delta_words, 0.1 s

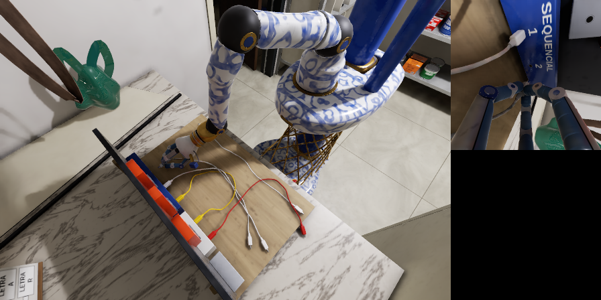R -269 704 378, -82 46 -34, -57 -73 39, 5, tips 0 -13 145, 3 2 141, -12 7 146. Base. Camera 772, -5 85 52, 100 6 0

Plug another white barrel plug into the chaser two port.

R down 1 near 11 tipaway 2 ccw 5 tipleft 2 close 5t500509495i498499498m509487493 B500500500
